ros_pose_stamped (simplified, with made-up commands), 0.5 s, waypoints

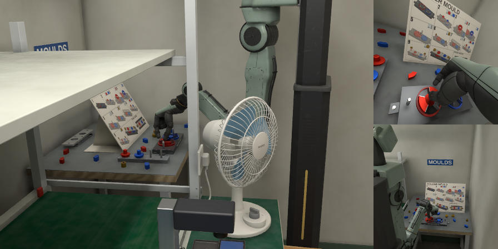R 517 -62 854, 11 17 -98, 92 -38 4, 9, tips 20 36 148, 22 76 150, 8 54 76, -13 52 67. Base. Camera -149 1437 1371, 33 -90 -27, -94 -33 -3
pose: {position: {x: 0.5166, y: -0.0623, z: 0.8543}, orientation: {x: -0.826, y: -0.554, z: -0.094, w: 0.039}}
gripper: {position: 0.0093}
thumb: {thumb_x: 0.0199, thumb_y: 0.0362, thumb_z: 0.1483}
index: {index_x: 0.0216, index_y: 0.0756, index_z: 0.1499}
middle: {middle_x: 0.0082, middle_y: 0.0537, middle_z: 0.0763}
ring: {ring_x: -0.0134, ring_y: 0.0521, ring_z: 0.0670}
base: {forward: 0.0000, left: 0.0000, turn_left: 0.000}

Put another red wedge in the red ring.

pose: {position: {x: 0.5910, y: 0.0453, z: 0.8820}, orientation: {x: -0.785, y: -0.619, z: -0.027, w: -0.017}}
gripper: {position: 0.0157}
thumb: {thumb_x: 0.0199, thumb_y: 0.0320, thumb_z: 0.1484}
index: {index_x: 0.0206, index_y: 0.0807, index_z: 0.1499}
middle: {middle_x: 0.0083, middle_y: 0.0524, middle_z: 0.0868}
ring: {ring_x: -0.0134, ring_y: 0.0491, ring_z: 0.0785}
